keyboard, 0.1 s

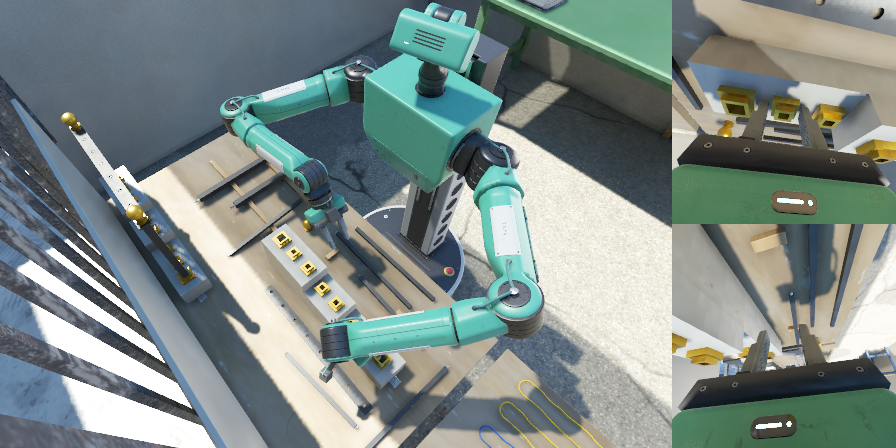R -24 974 582, 34 82 -46, 81 0 59, 40. L 41 1042 307, 32 91 27, -65 0 76, 41. Base. Camera 1121, -3 84 55, 100 3 0

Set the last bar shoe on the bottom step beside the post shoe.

R> d17 f4 s20 L> z7
